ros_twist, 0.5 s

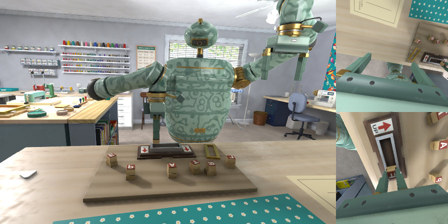R 404 -246 85, 0 0 -100, 100 2 0, 21. L 464 158 302, -1 0 -100, 0 -100 0, 110. Base. Camera 994 -276 301, -97 12 -22, 11 99 3

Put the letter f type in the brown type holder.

right_twist: {linear: {x: 0.000, y: 0.000, z: -0.022}, angular: {x: 0.00, y: 0.00, z: -0.02}}
right_gripper: {position: 0.000}
left_twist: {linear: {x: 0.000, y: 0.000, z: 0.000}, angular: {x: 0.00, y: 0.00, z: 0.00}}
left_gripper: {position: 0.110}
cmd_vel: {linear: {x: 0.000, y: 0.000}, angular: {z: 0.000}}
